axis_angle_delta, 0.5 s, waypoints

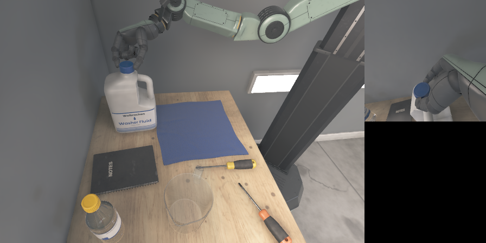R 645 -593 270, 69 37 -62, 47 -88 0, 25, tips 20 24 149, 20 84 150, 8 53 82, -13 49 73. Camera 999 -117 594, -58 -39 -72, -60 80 5

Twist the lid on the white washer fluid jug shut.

position: -0.1 0.4 -0.2; rotation: 0.00 0.00 -1.00 25.7; gripper: 1.0; thumb: 0.1 2.0 -0.5; index: 0.3 -2.0 -0.5; middle: 0.0 0.1 -0.5; ring: 0.0 0.1 -0.4
